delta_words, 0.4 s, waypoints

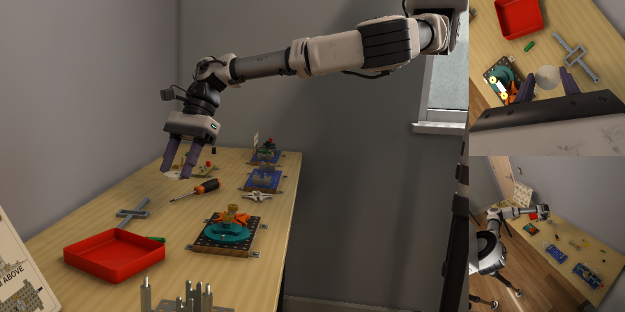R -115 240 883, -30 86 -41, -80 0 60, 49. Base. Camera 350, 1 23 97, 100 -3 0

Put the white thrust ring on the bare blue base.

R right 0 tipaway 0 close 10 B540459492
